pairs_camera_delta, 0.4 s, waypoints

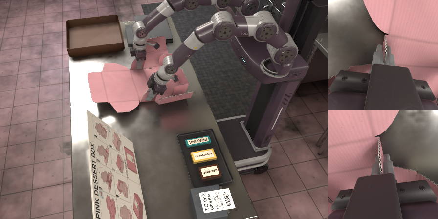R -138 -234 1588, -11 67 74, -29 -73 62, 6. L -76 -60 1428, -47 60 65, -26 -80 54, 6. Base. Camera 1086, 1 -65 -76

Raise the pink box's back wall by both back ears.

R: position x=-1 y=-1 z=+1 rotation rx=+0.0 ry=-0.2 rz=+0.1 grip=-6 | L: position x=+3 y=+7 z=+7 rotation rx=-0.4 ry=-0.3 rz=+0.3 grip=+15 | base forward=+0 left=+0 turn_left=+0.0
